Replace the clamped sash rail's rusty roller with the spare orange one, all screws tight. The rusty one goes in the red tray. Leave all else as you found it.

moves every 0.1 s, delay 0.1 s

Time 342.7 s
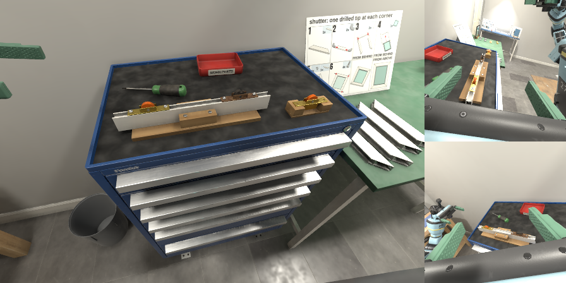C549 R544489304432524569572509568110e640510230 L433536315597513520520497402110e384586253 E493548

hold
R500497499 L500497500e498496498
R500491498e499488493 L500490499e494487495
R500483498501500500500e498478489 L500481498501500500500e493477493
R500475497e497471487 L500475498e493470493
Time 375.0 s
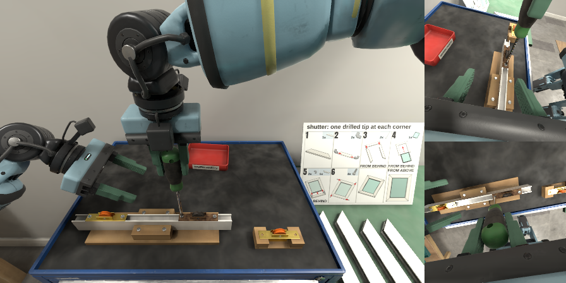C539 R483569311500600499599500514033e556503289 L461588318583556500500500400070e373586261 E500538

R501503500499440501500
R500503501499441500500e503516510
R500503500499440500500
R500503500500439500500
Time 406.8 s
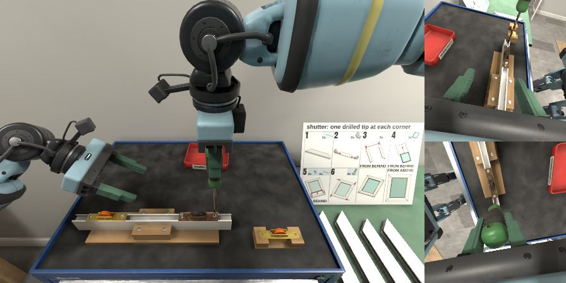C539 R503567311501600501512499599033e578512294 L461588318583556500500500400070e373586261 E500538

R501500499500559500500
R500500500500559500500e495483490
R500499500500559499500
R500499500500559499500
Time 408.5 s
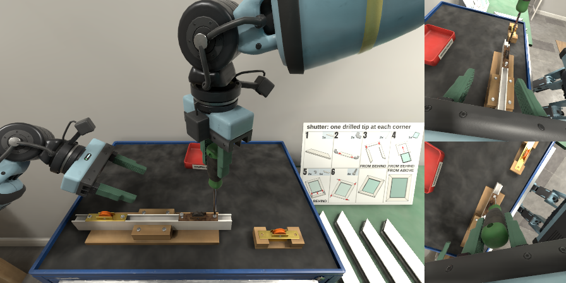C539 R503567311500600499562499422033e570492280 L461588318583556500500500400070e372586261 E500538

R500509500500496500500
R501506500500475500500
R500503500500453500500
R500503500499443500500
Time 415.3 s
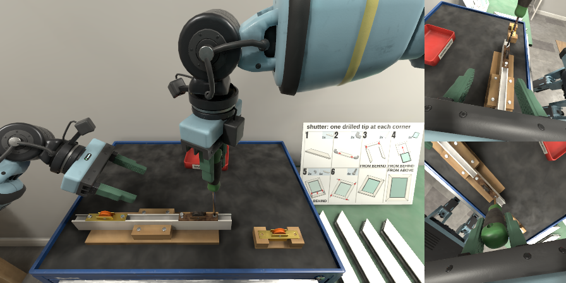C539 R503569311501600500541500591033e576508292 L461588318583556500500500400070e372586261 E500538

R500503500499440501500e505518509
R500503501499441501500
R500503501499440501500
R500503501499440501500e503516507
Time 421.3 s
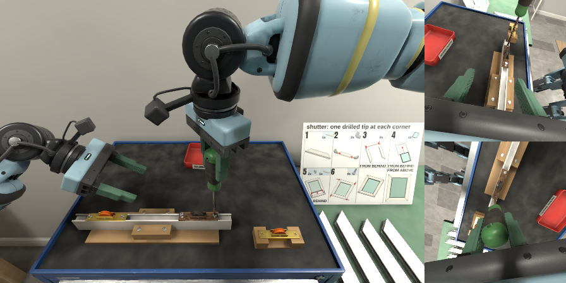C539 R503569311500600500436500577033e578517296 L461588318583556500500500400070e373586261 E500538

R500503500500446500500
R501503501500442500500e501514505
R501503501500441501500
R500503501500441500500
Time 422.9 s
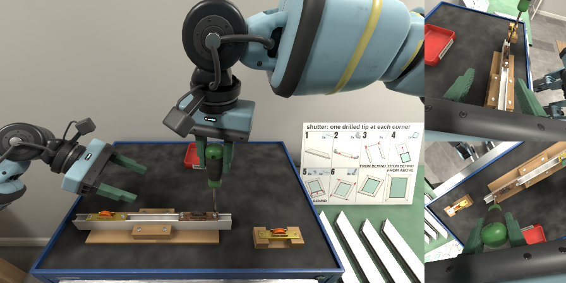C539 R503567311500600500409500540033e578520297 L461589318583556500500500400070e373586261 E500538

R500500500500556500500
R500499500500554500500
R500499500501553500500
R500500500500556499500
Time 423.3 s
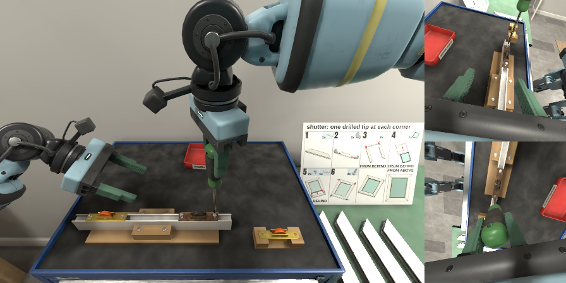C539 R503566311499600500469500595033e578514295 L461588318583556500500500400070e373586261 E500538

R500500500500559499500
R500500500501559500500
R500500500501558500500e496483490
R500500500500559500500
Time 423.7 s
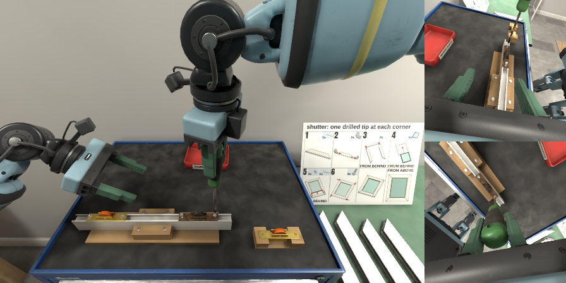C539 R503567311500600500554500584033e578508291 L461588318583556500500500400070e373586261 E500538

R500499500500559500500e493480487
R500500500500559500500
R500499500500559499500
R500500500500559499500
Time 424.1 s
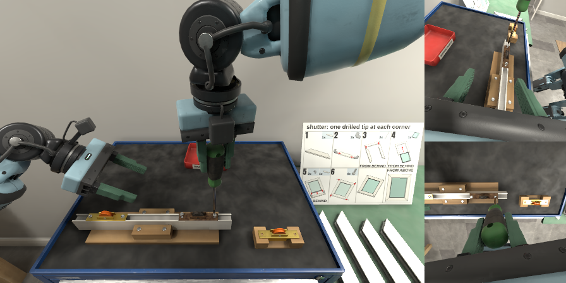C539 R503567311500600500599500510033e575500286 L461589318583556500500500400070e373586261 E500538

R500500500501559500500
R500500500500559500500e488480482
R501499500500547500500
R500499500500525499500
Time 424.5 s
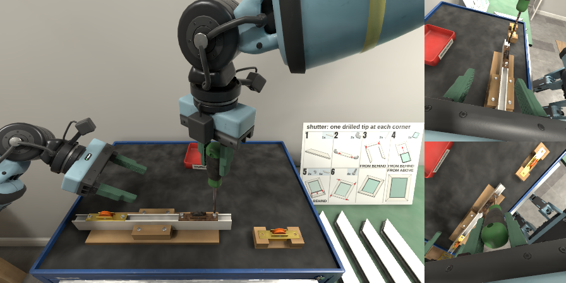C539 R503567311500600500572500430033e570492280 L461588318583556500500500400070e373586261 E500538

hold
hold
hold
hold
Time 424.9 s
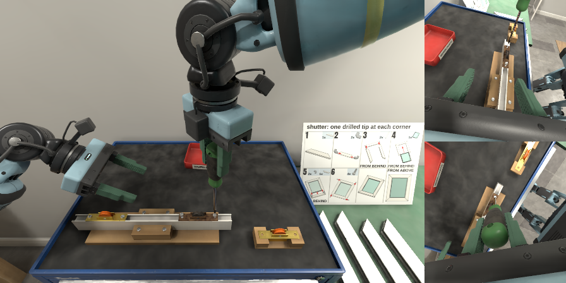C539 R503566311500600500562500422033e568490277 L461588318583556500500500400070e373586261 E500538

R500506499
R500512499500496500500
R500510500500475500500
R500504500500453500500
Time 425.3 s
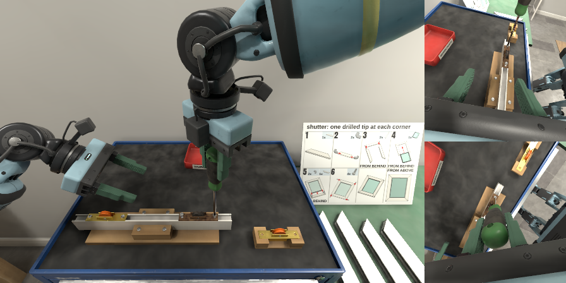C539 R503569311500600500568500427033e568491278 L461588318583556500500500400070e373586261 E500538

R500503500499443500500
R500503501499440501500
R501503501499440501500e512521515
R500503500499441501500
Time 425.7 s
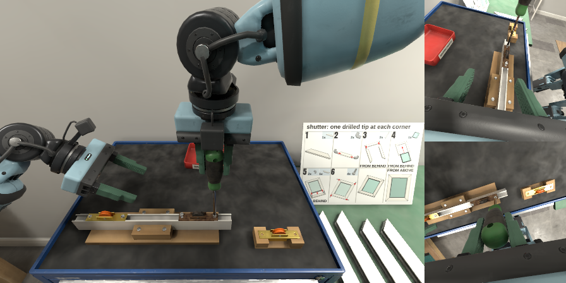C539 R503569311500600501600499503033e573498285 L461588318583556500500500400070e373586261 E500538

R500503500500440501500
R500503500499440501500e507519512
R500503501499440501500
R500503500499440501500
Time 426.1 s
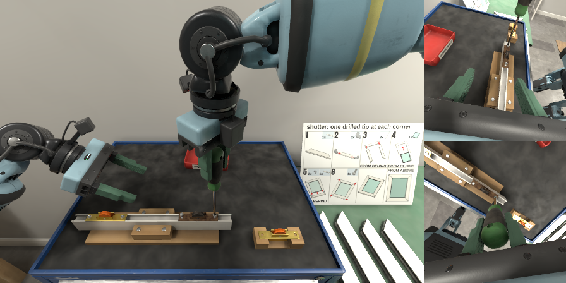C539 R503569311500600501561499579033e576506290 L461588318583556500500500400070e372586261 E500538

R500503500499440501500e505519510
R500503500499440501500
R500503500499440501500
R500503500499440500500e502517508
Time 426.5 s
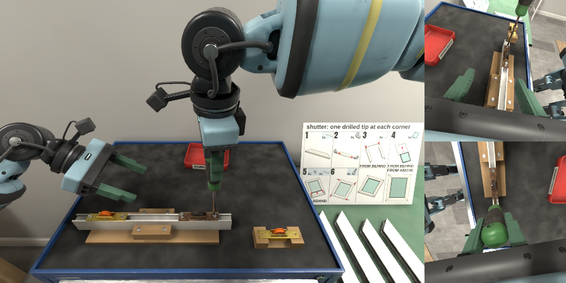C539 R503569311500600500475500597033e578513295 L461588318583556500500500400070e373586261 E500538

R500503500499440500500
R500503500499440501500e501515506
R500503500499440501500
R500503500499440501500
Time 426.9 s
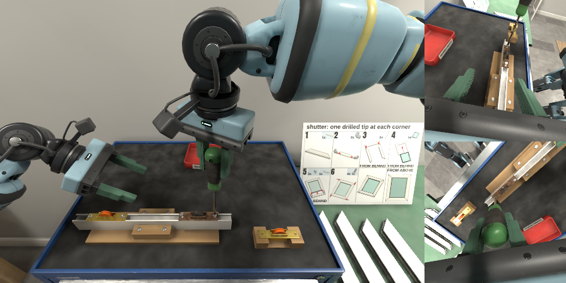C539 R503569311500600500409500541033e578520298 L461588318583556500500500400070e373586261 E500538

R500503500499440500500
R500503500499440500500e499513505
R500503500499441500500
R500502500499445501500
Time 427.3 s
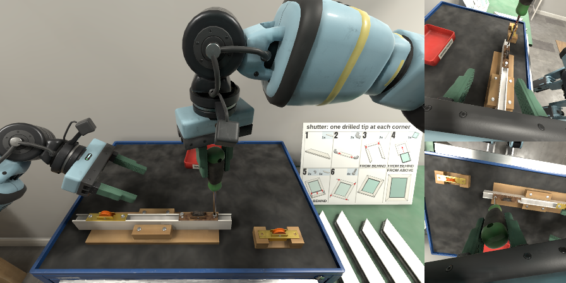C539 R503569311500600500411500454033e578526300 L461589318583556500500500400070e373586261 E500538

R500499500500465501500
R500494500500491500500
R500492500500522500500e500489497
R500494500500547500500e501485495
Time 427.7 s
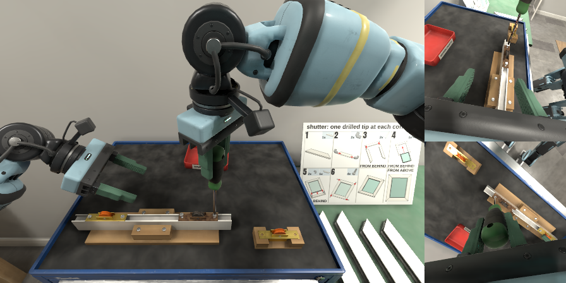C539 R503567311500600500432500427033e577528300 L461588318583556500500500400070e372586261 E500538

R500497500500557500500e502486495
R500498500500559500500
R500500501500559500500
R500500500500558500500e501486494
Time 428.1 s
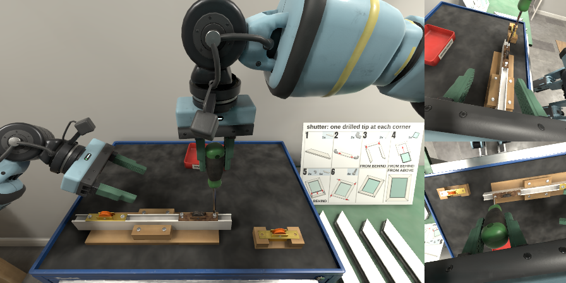C539 R503566311500600499400500503033e578522298 L461588318583556500500500400070e372586261 E500538

R500500500500559500500
R500499500501559500500
R500500500500559499500e499483492
R500500500500559500500
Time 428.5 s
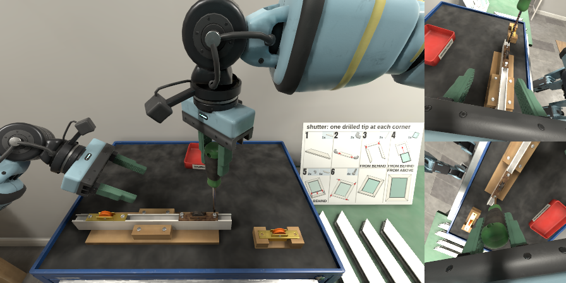C539 R503566311499600500440500580033e578517296 L461588318583556500500500400070e373586261 E500538

R500500500501559500500
R500500500500559500500
R500499500500559500500e496482490
R500500500500559499500
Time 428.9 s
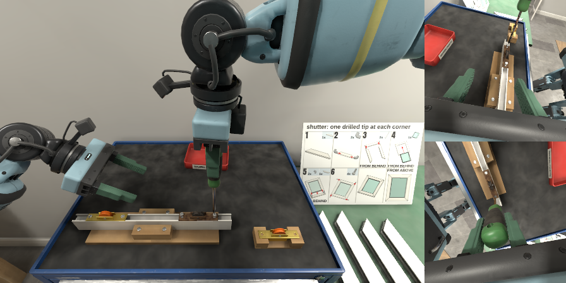C539 R503566311499600500525500597033e578510292 L461588318583556500500500400070e373586261 E500538

R500500500500559499500
R500499500501559500500e494482488
R500499500501558500500
R500500500500559500500e491479485
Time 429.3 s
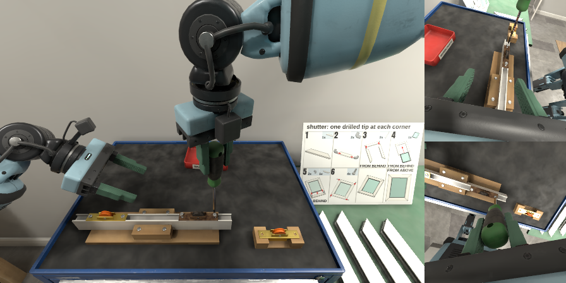C539 R503566311500600501591500541033e576502288 L461588318583556500500500400070e373586261 E500538

R500501500499559500500
R500499500500559499500
R500500500500559499500
R500499500501555499500
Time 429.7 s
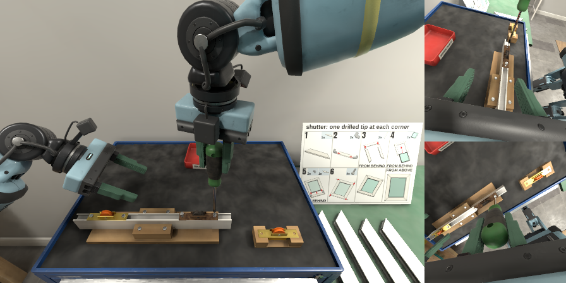C539 R503567312500600500589500454033e571494282 L461589319583556500500500400070e373586261 E500538

R500499500501535500500
R500500500500512500500
hold
hold
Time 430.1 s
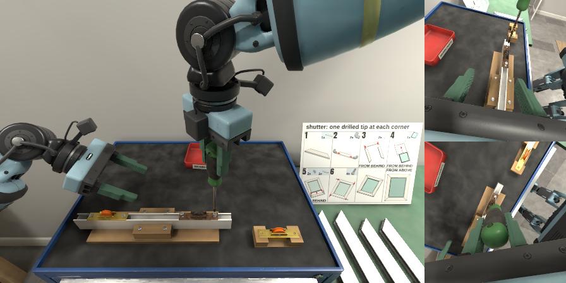C539 R503567312500600500562500422033e568490278 L461589319583556500500500400070e373586262 E500538

hold
hold
R501506499
R501511500500496500500e504509509
R500509500500475500500e511516515
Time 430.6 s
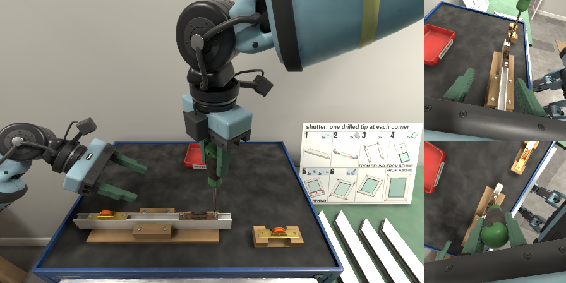C539 R503568312500600500562500422033e568490278 L461589319583556500500500400070e373586262 E500538

R500504500500453500500e513519517
R500503500499443501500e513521518
R500503500499441501500
R500503500499440501500
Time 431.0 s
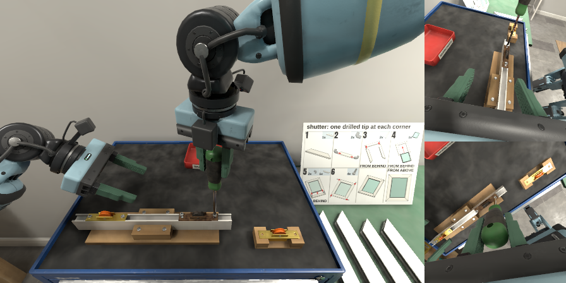C539 R503569311501600501595500469033e573497284 L461588318583556500500500400070e373586261 E500538

R500503500499440501500e509519513
R500503500499440501500
R500503500499440500500
R500503500499440500500
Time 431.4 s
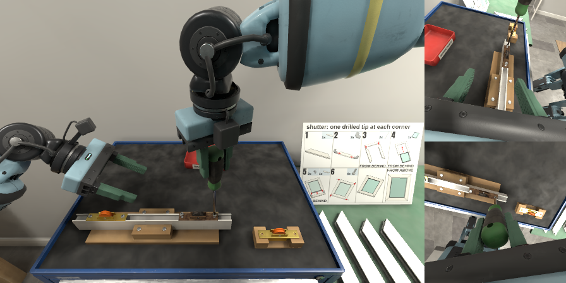C539 R503569311500600501583500555033e576505290 L461589318583556500500500400070e373586261 E500538

R500503500499440501500e505518510
R501503500499441501500
R500503500499441501500
R500503500499443500500e501516508
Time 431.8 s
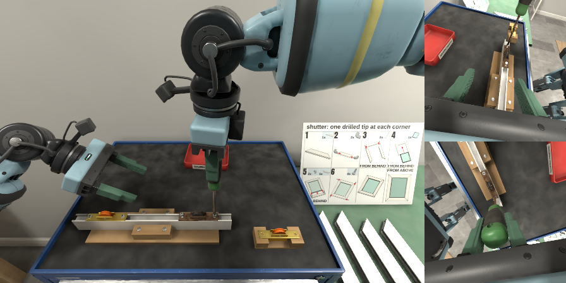C539 R503568311500600500509500600033e578512294 L461589318583556500500500400070e373586261 E500538

R500503500499446500500e500510505
R500503500499445500500e501507503
R500503500500442500500
R500503500500440500500
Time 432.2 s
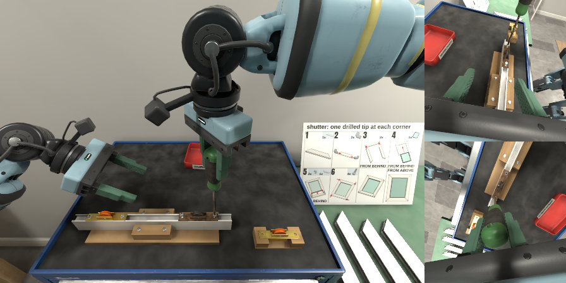C539 R503568311500600500432500574033e578517296 L461588318583556500500500400070e373586261 E500538

R500503500499440500500
R500503500499440501500e500514505
R500503500499440501500
R500503500500440501500
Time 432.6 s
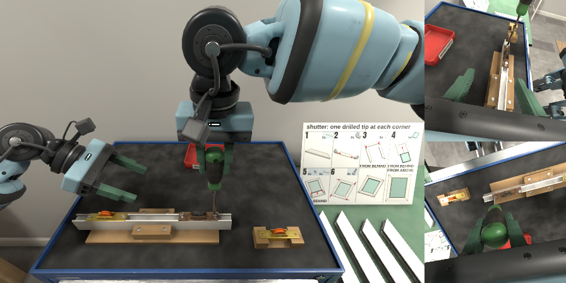C539 R503569311500600500400500493033e578523299 L461589318583556500500500400070e373586261 E500538

R500503500500441500500
R499499500500458500500
R499495500
R500492500500513500500e500490497
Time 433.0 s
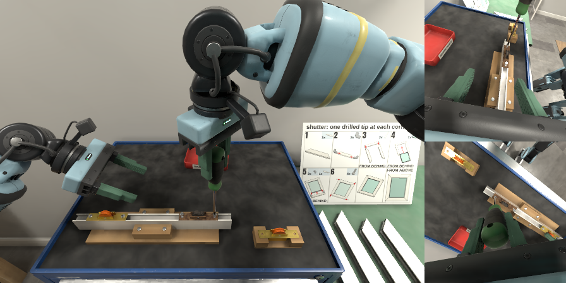C539 R503569311500600500435500424033e578528301 L461589318583556500500500400070e373586261 E500538

R500493500500541500500e502485495
R500496500500555500500e502485495
R500499500500558500500e502487495
R500499500500559500500
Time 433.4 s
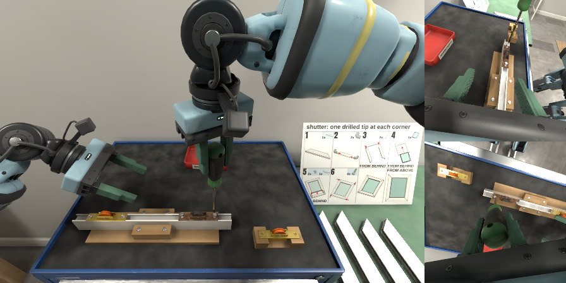C539 R503566311500600499407500463033e578523299 L461588318583556500500500400070e373586261 E500538

R500499500500559500500
R500501500500559500500e501486494
R500500500501558500500
R500499500501557499500
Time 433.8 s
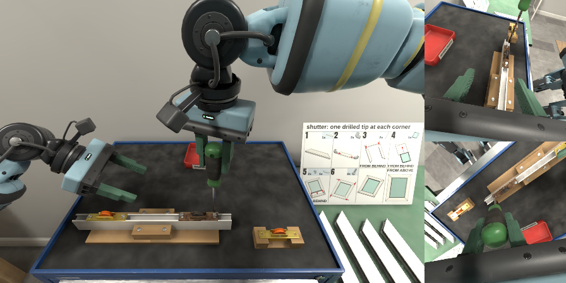C539 R503566311499600499413500550033e578518296 L461589318583556500500500400070e373586261 E500538

R500499500500554500500
R500500500500553500500
R500500500500556500500
R500500500500558500500
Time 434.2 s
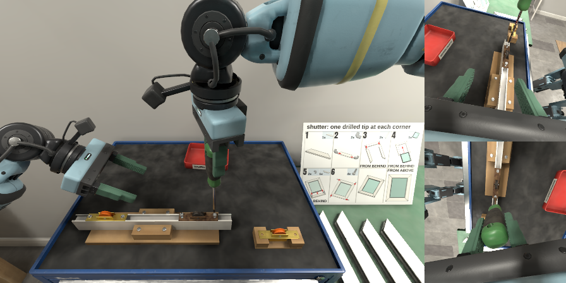C539 R503566311499600500479500598033e578512294 L461588318583556500500500400070e373586261 E500538

R500500500500559500500
R500500500500559499500e496482489
R500500500500559499500
R500499500501559499500
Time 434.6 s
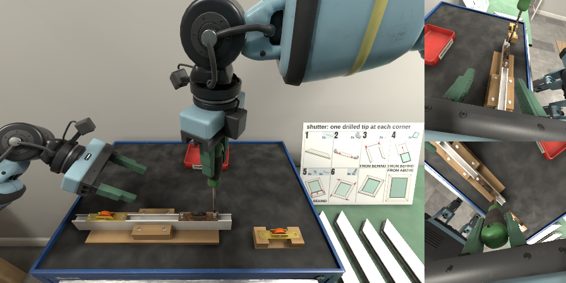C539 R503566311500600500563500578033e577506290 L461588318583556500500500400070e372586261 E500538

R501500500500559500500e493482488
R500499500500559500500
R500500500501558499500
R500499500501559499500
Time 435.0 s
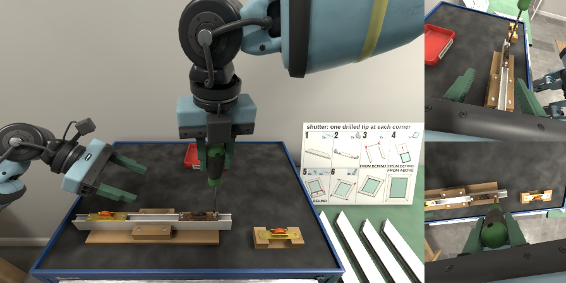C539 R503566311500600500600500499033e574498284 L461589318583556500500500400070e373586261 E500538

R500500500500559500500e486481483
R500500500500548500500
R500499500500525500500
hold
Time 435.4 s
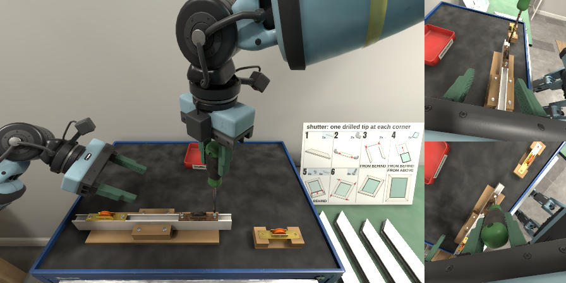C539 R503566311500600500564500423033e569489277 L461588318583556500500500400070e373586261 E500538

hold
hold
hold
R501502500
